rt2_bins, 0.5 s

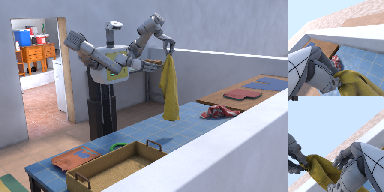R 599 -81 478, 48 84 -26, 87 -50 0, 44, tips 14 21 134, 25 82 135, 7 82 135, -11 82 131. L 661 -4 542, 0 1 -100, -47 -88 0, 0, tips 17 -43 134, 26 -55 136, 4 -52 135, -11 -51 131. Base. Camera 1850 -1432 810, -68 68 -28, 71 70 -3

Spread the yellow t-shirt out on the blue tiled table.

0 144 157 119 128 128 128 149 127 119 129 128 131 128 128 129 129 128 128 128 128 128 128 128 128 128 254 128 128 128 128 128 128 128 128 128 128 128 128 128 128 128
